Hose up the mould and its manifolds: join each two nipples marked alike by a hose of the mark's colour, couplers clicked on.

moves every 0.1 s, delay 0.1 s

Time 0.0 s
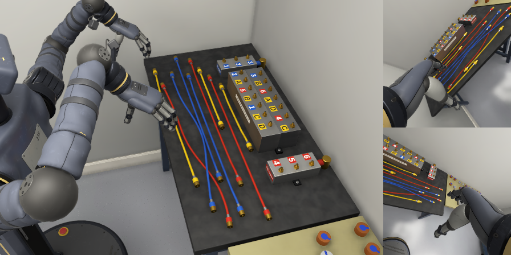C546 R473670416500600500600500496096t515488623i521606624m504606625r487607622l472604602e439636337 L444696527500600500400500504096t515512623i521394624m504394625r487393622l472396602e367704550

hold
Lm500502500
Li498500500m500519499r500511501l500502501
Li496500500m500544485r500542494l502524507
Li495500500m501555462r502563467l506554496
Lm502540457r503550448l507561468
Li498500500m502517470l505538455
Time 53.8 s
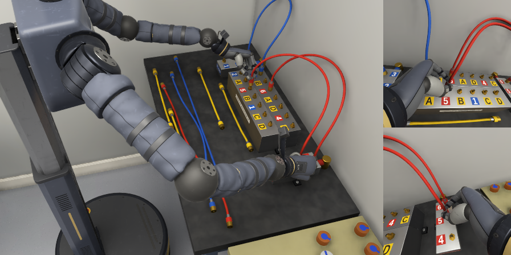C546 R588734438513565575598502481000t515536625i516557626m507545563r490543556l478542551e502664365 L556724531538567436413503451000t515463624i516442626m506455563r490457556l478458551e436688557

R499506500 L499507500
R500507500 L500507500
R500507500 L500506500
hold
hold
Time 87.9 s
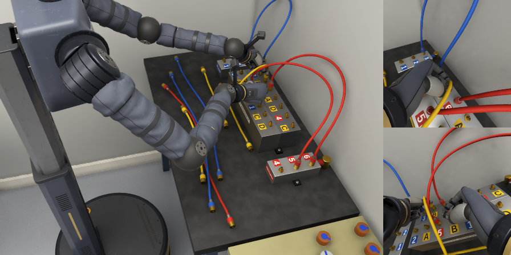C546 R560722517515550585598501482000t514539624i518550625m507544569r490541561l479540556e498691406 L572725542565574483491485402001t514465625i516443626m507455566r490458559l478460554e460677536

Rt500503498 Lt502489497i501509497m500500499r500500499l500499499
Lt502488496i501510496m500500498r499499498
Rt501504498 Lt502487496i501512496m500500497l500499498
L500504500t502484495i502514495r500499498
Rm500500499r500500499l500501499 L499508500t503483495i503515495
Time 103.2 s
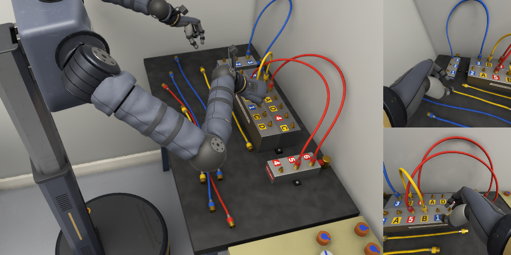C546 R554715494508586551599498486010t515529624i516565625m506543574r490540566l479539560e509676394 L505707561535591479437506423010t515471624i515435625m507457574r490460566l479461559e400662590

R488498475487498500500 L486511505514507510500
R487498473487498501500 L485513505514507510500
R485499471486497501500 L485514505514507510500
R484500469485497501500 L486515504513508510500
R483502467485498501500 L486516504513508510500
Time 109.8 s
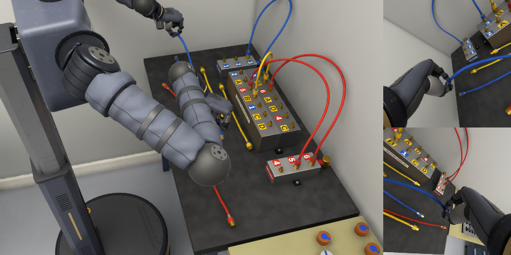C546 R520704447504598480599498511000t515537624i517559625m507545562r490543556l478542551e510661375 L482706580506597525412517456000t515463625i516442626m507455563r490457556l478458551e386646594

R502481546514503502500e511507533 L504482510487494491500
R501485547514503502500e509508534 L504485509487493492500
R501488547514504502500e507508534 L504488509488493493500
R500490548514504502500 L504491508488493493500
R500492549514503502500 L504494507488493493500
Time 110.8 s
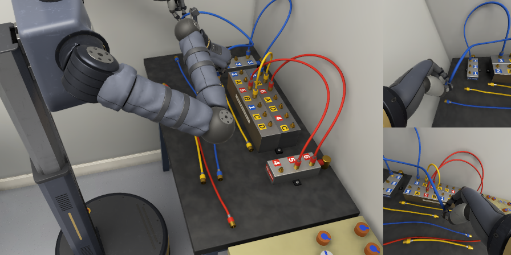C546 R520691503497595531600504498000t515537624i517559625m507545562r490543556l478542551e515670414 L488694588533593484433511427000t515463625i516442626m507455563r490457556l478458551e377638594

R500498549513504502500e492507532 L513496503487493495500
R502496549514505502500e491506531 L518493503486494495500
R505494548515506502500e490504530 L523491503486494495500
R511493545515506501500 L533491503487495495500
R516495540514507500500 L542495503487496495500
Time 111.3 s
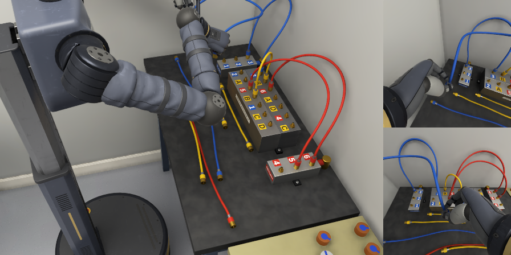C546 R521689531496584554599510491000t515537624i517559625m507545562r490543556l478542551e510673432 L497690589545582466443497418000t515463625i516442626m507455563r490457556l478458551e382640594

R521502530511506500500 L545508503490496496500
R525511520508504499500 L543522503495497496500
R526519512505503498500e497503502 L539532503498498496500
R524523507503503497500e498503501 L535537504500498497500
R523526506502502496500e497505501 L533539504502498497500e534523488
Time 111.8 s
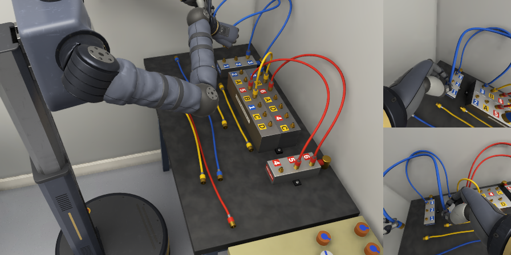C546 R532692548502573569598513484000t515537624i517559625m507545562r490543556l478542551e506674441 L521697591554572456447488416000t515463625i516442626m507455563r490457556l478458551e401652593

R523529506502501496500e495505502 L533540504502498496500e534522485
R524532506502501496500e494505504 L534539504502498496500
R522535507502500496500 L533539503503499496500
R518536507502500495500 L529538501503500496500
R514534506502500495500e493502510 L522535501503499496500
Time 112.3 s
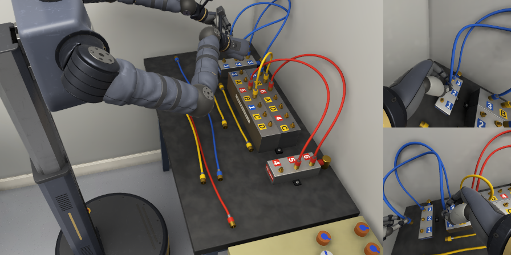C546 R545709552508570571598506482000t515537624i517559625m507545562r490543556l478542551e503677443 L540718593560569459449494414000t515463625i516442626m507455563r490457556l478458551e421665584

R508528504502500496500e498497508 L513528500503499496500
R504520501501501497500e499497506 L506521500502500497500
R500510500e499498503 L501512500501500498500
R499502500500500499500
hold
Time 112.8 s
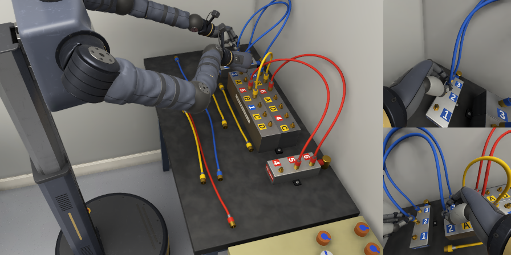C546 R550722555513567573598501482000t515537624i517559625m507545562r490543556l478542551e501677447 L548732594564567462449499414000t515463625i516442626m507455563r490457556l478458551e431672576

R500500499
hold
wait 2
R501499499
hold
hold
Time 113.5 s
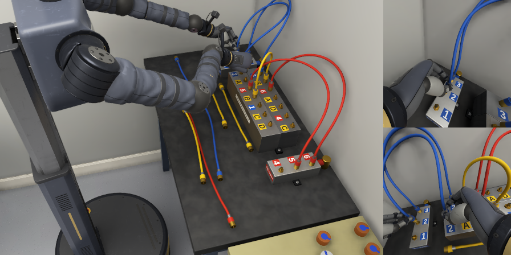C546 R550722554513567573598500482000t515537624i517559625m507545562r490543556l478542551e501677447 L547732594564567462449500414000t515463625i516442626m507455563r490457556l478458551e431672576

hold
R498503501499500500500 L500501499504500500500
R497505501498500501500e501496504 L500503498506500500500
R498505500e503494503 L500504499504500500500
R500504500499500500500e503495502 L500504500
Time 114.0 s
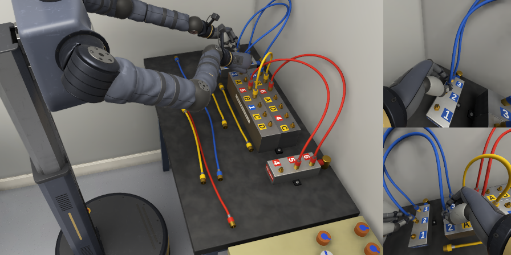C546 R550723555513568572598501482000t515537624i517559625m507545562r490543556l478542551e501676448 L547733593564569465449504414000t515463625i516442626m507455563r490457556l478458551e430675574

R500505500e501497502 L500505500
R500505500e501497502 L500505500
R499506499e501497502 L500505500
R499507499e500498502 L499507500
R500507499e500499502 L499507500
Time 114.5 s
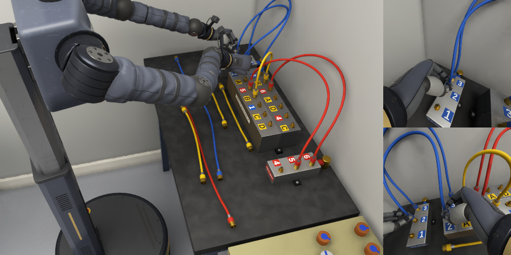C546 R549726554513569572598500482000t516537624i517558625m507545562r490543556l478542551e502674449 L548735593564569466449505414000t515463625i516442626m507455563r490457556l478458551e431676573

hold
hold
hold
hold
hold
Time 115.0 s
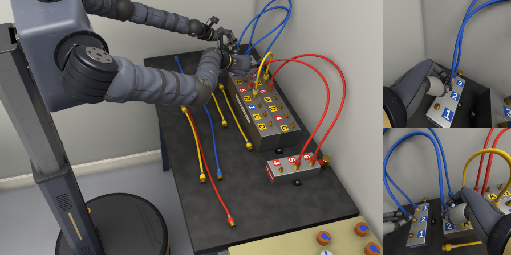C546 R549726554513568572598500482000t516537624i517558625m507545562r490543556l478542551e502673449 L547735593564568466449505414000t516463625i517442626m507455563r490457556l478458551e432676572

R501511501t501512496i501488496 L500511501t501486495i502515495
R502516501t501514495i501487495 L500516501t501484494i502516494
R501518501 L500519501
R501521500 L499521501t499485495
R501524500 L499524502
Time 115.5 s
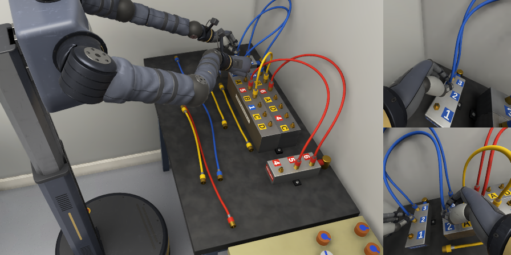C546 R550727555514568572598499482000t517538624i517559625m507545562r490543556l478542551e501674450 L548737593565567466449506414000t518462624i516442626m507455563r490457556l478458551e434676571

R501523501 L498525502
R501523501 L497524502
L500522501500500503500
hold
hold
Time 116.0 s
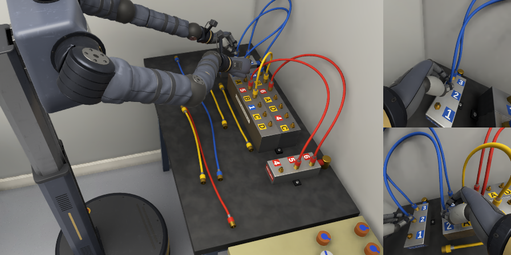C546 R550728554515567573598498482000t518537624i517558625m507545562r490543556l478542551e500674451 L547738594566567466449508414000t519462624i516442626m507455563r490457556l478458551e435676570

hold
R500514501 L500513500
R500506501i501487496 L499506500
R500502500t498508497i500491497m500500502r500499502l500499501 L500502500t498491496i502511496m500500502r500501502l501500501
R499499498t498499499i499499499m500499507r500499504l500499503 L498498500t497500499i500501499m500502507r500503504l501502505
R498492491t499493500i499505500m500499507r500496507l501497506 L491492504t498507500i499494500m499501507r500502508l500501505
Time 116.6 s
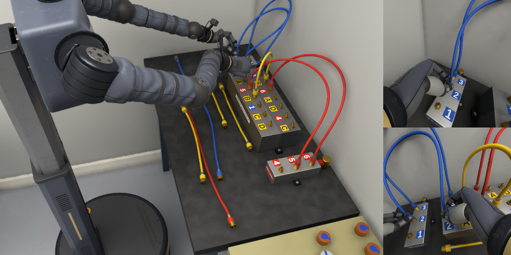C546 R550728554513568572598500482000t516537624i516559625m507545563r490543556l478541551e501675449 L547738594565568466449506414000t518463625i516442626m507455563r490457557l478458551e432677571

R496484482499500501500t499492501i499505501m500499509r500498508l501498507e516495477 L483483508501500501500t497508500i498494500r500501507l501502507
R493475473495499500500i499505501e522490470 L475473511504502504500m500500502
R492470469491498500500i500502500m500499503e522486469 L472468512508504506500m500500502r500500502e472474529
R492475473488498501500t500499500m499500502r500500501e518484478 L476471511511505509500t500501500i500499500m500500502r500500501l500500501e478471525
R493481480486497501500 L481477508512506511500t500499500m500500502e486474519
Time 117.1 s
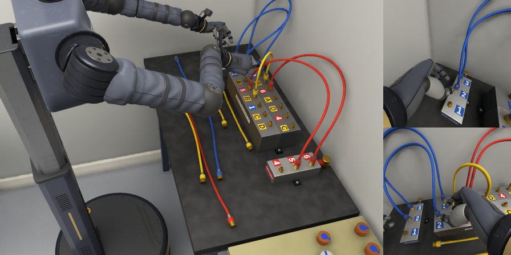C546 R547718543512574566599499483010t515529625i515565626m507543573r490540565l479539559e510671437 L537727598560574469446508416010t515471624i515436626m506456571r490460565l479461559e419671581

R493488484484496501500 L485483505513507511500m500500502e491478514
R492492487484497501500 L487487504514507511500e494482510
R491495487485497500500 L488491503514506511500e498484508
R491496487485497500500 L487493503513506511500m500501501e499487506
R492498486484497501500 L487495503513506512500e499488505
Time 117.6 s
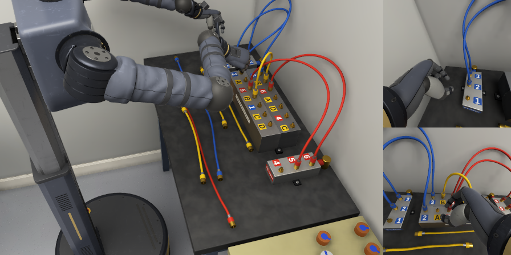C546 R543712533509589544599496489010t515529625i516565625m506543575r490540566l479539559e516663434 L528719602539591485435516426010t515470624i515435626m506456573r490460566l479461560e414660589

R492499488484497501500 L488497503514506512500
R492502489485497501500 L489498503513506511500
R493502490486497501500 L490499502512506510500
R494502491488498500500 L492501501511505508500
R496501493491499500500 L494501501508504506500
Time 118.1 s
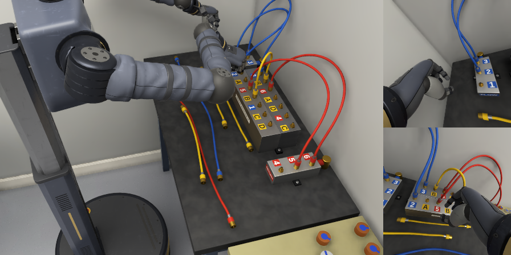C546 R538712525506598517600495496010t515529625i516565625m506543575r490540566l479539559e516658438 L520717604518598506423518438009t515470624i515435626m506457574r490460566l479461560e414655591

R498501497 L497500500504502504500
hold
hold
hold
hold
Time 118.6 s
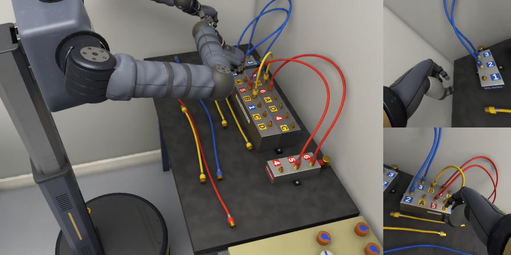C546 R537713523506599509600494498010t515529625i516565625m506543575r490540566l479539559e516657439 L518718605512598512420517443009t515470624i515435626m506457574r490460566l479461560e414654591

hold
R499500500
hold
R499501500
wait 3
R500502500 L500502500
R500508500e500506501 L500509500e500507500
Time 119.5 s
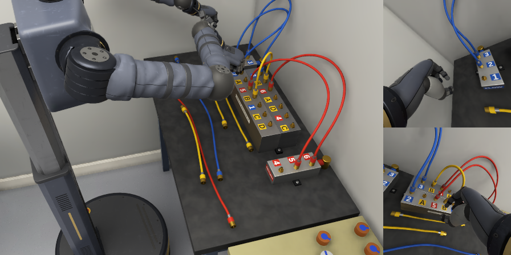C546 R537713524506599509600494498010t515529625i516565625m506543575r490540566l479539559e516658439 L518718605512598512420517442009t515470624i515435626m506457574r490460566l479461560e414654591

R500517500e500514501 L500517500e500516500
R500523500e500520501 L500523500e500521500
R500525500e499523500 L500524500e500522500
R501522500e499522500 L500522500e500521500
R500516499e500518500 L500517500e500519500
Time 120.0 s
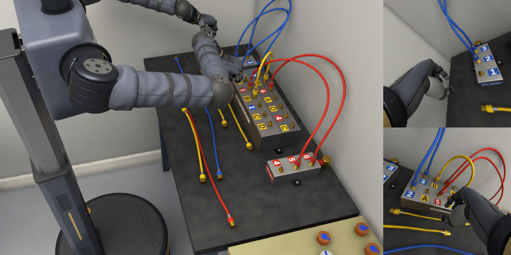C546 R537724524506599509600494498010t515529625i516565625m506543575r490540566l479539559e516666439 L518729605512599512420517443009t515470624i515435626m506457574r490460566l479461560e415663590

R500509499e502513500 L500509500e499514501
hold
hold
hold
hold
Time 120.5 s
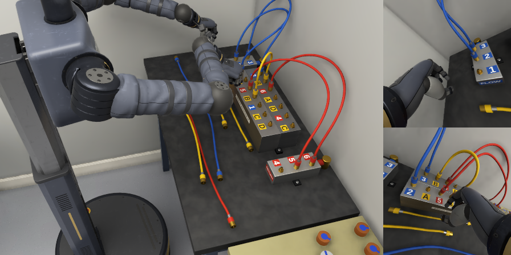C546 R537727524506599509600494498010t515529625i516565625m506543575r490540566l479539559e516671439 L518732605512598512420517442009t515470624i515435626m506457574r490460566l479461560e414668591

L500501499
R499501499497499500500 L499501500502501501500
R498501496494499500500 L496500501504502503500
R497501493491498500500 L494499502507503506500
R496502490487498500500 L492499503510505508500
R495503489484498501500 L490501503512506510500
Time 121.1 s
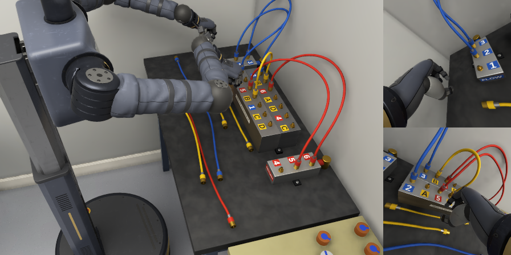C546 R536728522506600501600494500010t515529625i516565625m506543575r490540566l479539559e516671441 L517732606508598518418516446009t515470624i515435626m506457574r490460566l479461560e415668591

R494505488483497501500 L488503504513506511500
R494509486483497500500 L488504505514506510500
R494512486483497500500 L487506505514506510500
R494516486483497501500 L487509504513506511500
R494520486483497501500 L488512504513506511500
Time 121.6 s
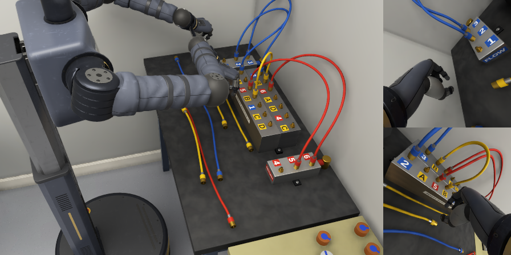C546 R533732513506595470600496507010t515529625i516565625m506543575r490540566l479539559e513670447 L510734609493590542409511460009t515470624i515435626m506457574r490460566l479461560e415667591

R495525488484497500500e487516512 L489516503513506510500
R496530490485497500500e482525511 L491521503512505509500e507505497
R496531492488498500500e480527509 L493524502509504508500
R498526495492499500500e482523507 L496522501506503505500
R499518498e488516504 L498516500503502503500
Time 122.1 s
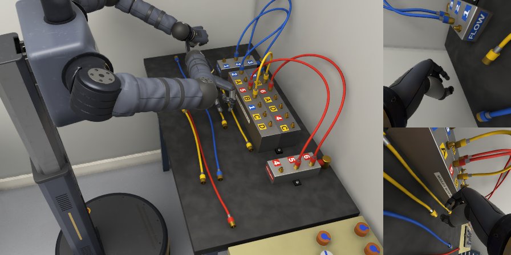C546 R531746506508582444599499513010t515529625i516565625m506543575r490540566l479539559e505680453 L504743612482576562404502471009t515470624i515435626m506457574r490460566l479461560e418670589

R499508499499500500500 L499507500
hold
hold
hold
R500508502499500500500
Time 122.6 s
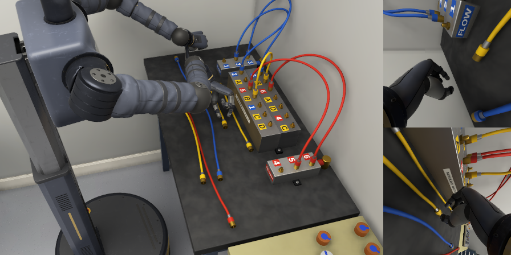C546 R530750505508580441599500513010t515529625i516565625m506543575r490540566l479539559e502684454 L503747612481574564404500472009t515470624i515435626m506457574r490460566l479461560e419672588

R500517503498501500500
R499518503
R499514501
R500508499e493508500
R500504499e495507499
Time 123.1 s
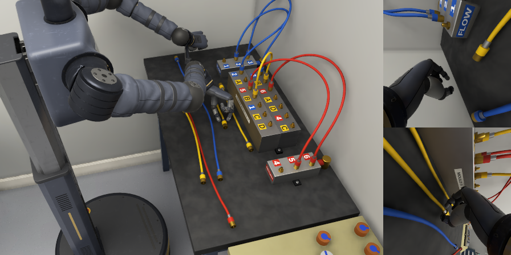C546 R530758506507579439599500512010t515529625i516565625m506543575r490540566l479539559e497687458 L503747612481574564404500472009t515470624i515435626m506457574r490460566l479461560e419672588

Re498504500
L500500500
hold
Rt500505500i500497500
Rt500506500
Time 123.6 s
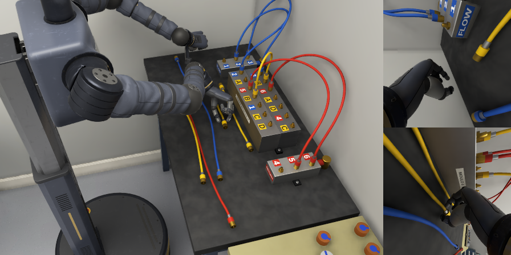C546 R530758506507579440599500512010t515529625i516564625m506543575r490540566l479539559e496689457 L503747612481574564404500472009t515470624i515435626m506457574r490460566l479461560e419672588

Ri500496500
Rt500505500i500496500
Rt500505500i500496500
Rt500505500i500496500
Rt500503499i500497499m500500499
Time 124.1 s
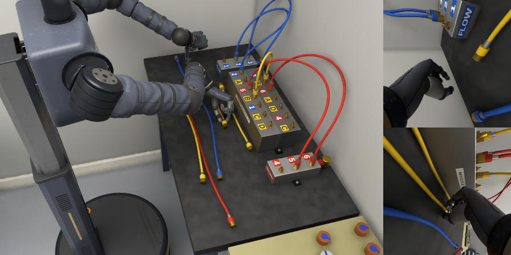C546 R530758506507579440599500512000t515536625i516560626m506543575r490540566l479539559e496689457 L503747612481574564404500472009t515470624i515435626m506457574r490460566l479461560e419672588

Rt501507497i501493497m500500498r500500499l500501499
Rt501511496i502489496m501500497r500500497l501500497
Rt501513495i502488496m501500497l501501497
Rt501513496m500500497r500500497
R500500500m500500497r500500497l501500498
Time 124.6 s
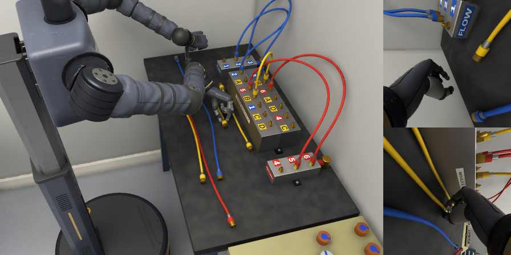C546 R530758506507579440599500512000t515537624i516558625m507544571r490540563l479540556e496689457 L503747612481574564404500472009t515470624i515435626m506457574r490460566l479461560e419672588

Rm500500497l500500498
Rm500500497r500500497l500500498
hold
Rm500500497r500501497l500501498 L500500499
R500498500504500500500 L501500497
R500495499508500500500m500500497l500501498 L502500494
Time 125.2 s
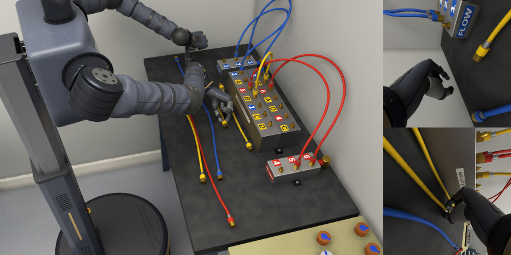C546 R530758506507579440599500512000t515537624i516559625m507544567r490540559l479540553e496689457 L503747612481574564404500472009t515470624i515435626m506457574r490460566l479461560e419672588

R501493498512500501500m500500497r500501499 L503500489
R501491498515500502500 L504500484
R501490499516500502500 L505501480
R500490499517500502500m500501499r499501499l500501499 L506502476
R499490500518500502500 L508502471
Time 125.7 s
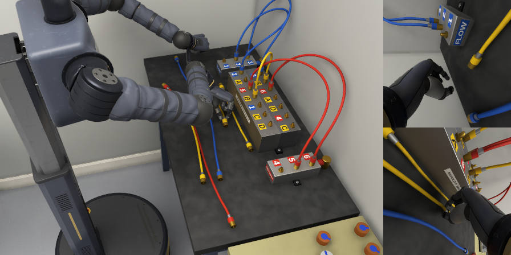C546 R530755507505592460599500512000t515537624i516559625m507544563r490542557l478541551e504689444 L505747605481574564404500472009t515470624i515435626m506457574r490460566l479461560e422674587

R500491500517501502500 L509503467
R500492500516500502500e508501475 L510503464500501500500e517507489
R500493501514500502500 L510503463e518507488
R500495501511500502500 L508502469e515507489
R499497501507500501500 L505503478e511506491
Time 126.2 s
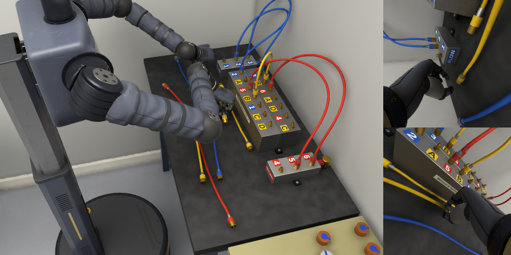C546 R530750508501600490599500512000t515537624i516559625m507545562r490542556l478542551e509690429 L511749587482574564404500473009t515470624i515435626m506457574r490460566l479461560e430678582

R500498501503500500500 L503502489
hold
L499500500
hold
L500501500
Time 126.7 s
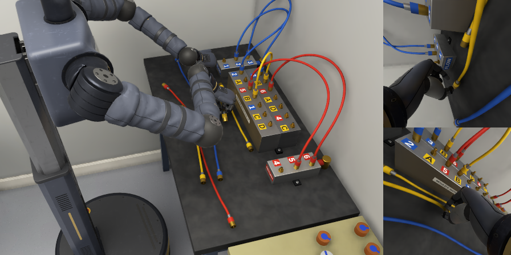C546 R530749509501600497599500512000t515537624i516559625m507545562r490542556l478542551e510691427 L512750581482574564404500473009t515470624i515435626m506457574r490460566l479461560e433680579

L501509501501499500500
L501517501502498500500
L500517501
L500514501
R499500500 L500509501
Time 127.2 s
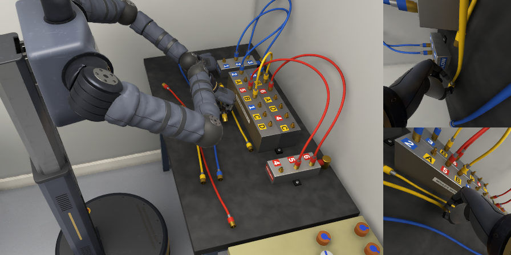C546 R530749509501600497599500512000t515537624i516559625m507545562r490542556l478542551e510691427 L512756581480573565404500471009t515470624i515435626m506457574r490460566l479461560e434683576

hold
L500501500
Lt500496500i500505500
Li500506500
Lt501496500i501506500
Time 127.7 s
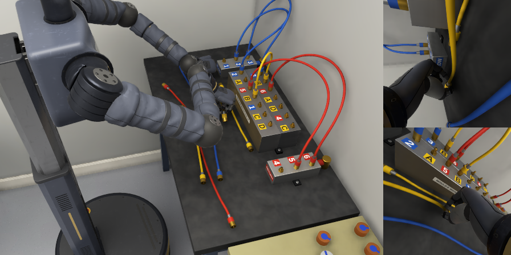C546 R530750509501600497599500512000t515537624i516559625m507545562r490542556l478542551e510691427 L512758582481573565404500471008t515470624i515436626m506457574r490460566l479461560e434684575

Lt500496500i501507500
Lt500496500i501507500
Lt500500499i500504499
L499500500t501495498i501507497m500500499l500500499
Lt501491497i501509496m500500497r500500497l500500497
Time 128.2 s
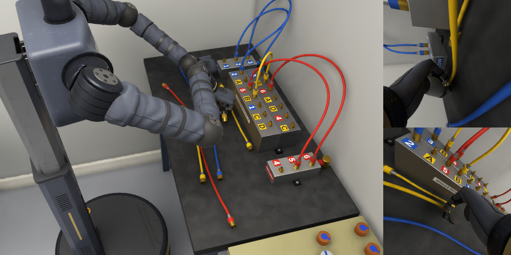C546 R530750509501600497599500512000t515537624i516559625m507545562r490542556l478542551e510691427 L512758581481573565404500471001t515466625i516443627m506457574r490460566l479461560e434684575

Lt501493498i501504498l501500497
Lt501495499i501505498m500500497r500500497
Lm500500497r500500497l501499498
Lm500500497
hold
